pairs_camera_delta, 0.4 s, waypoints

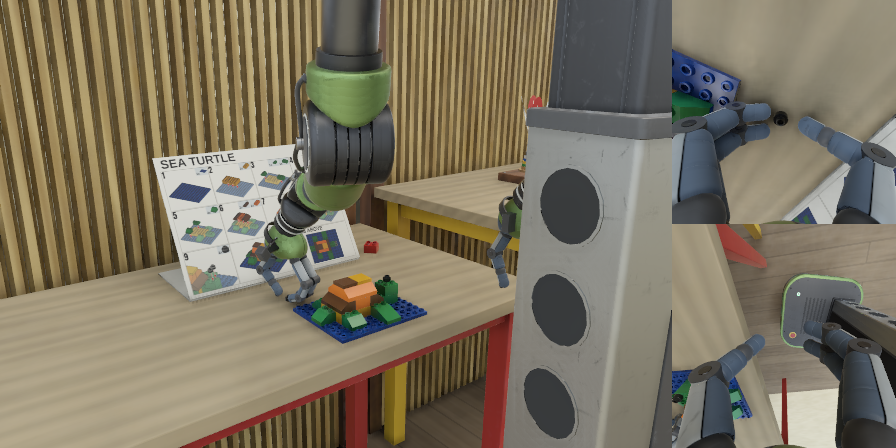R 313 104 951, 1 96 26, 56 21 -80, 42, tips 0 -30 145, 12 30 147, -12 29 146. L -95 145 1091, 1 96 27, -82 -15 55, 27, tips 0 23 130, 12 -21 131, -12 -21 130. Base. Camera 438, -1 -96 -27

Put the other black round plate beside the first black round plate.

R: grip=+1 thumb thumb_x=+0 thumb_y=+0 thumb_z=+0 index index_x=+0 index_y=+0 index_z=+0 middle middle_x=+0 middle_y=+0 middle_z=+0 | L: position x=+0 y=+5 z=+2 grip=-2 thumb thumb_x=+0 thumb_y=-3 thumb_z=+0 index index_x=+0 index_y=+2 index_z=+0 middle middle_x=+0 middle_y=+2 middle_z=+0 | base forward=+0 left=+0 turn_left=+0.0
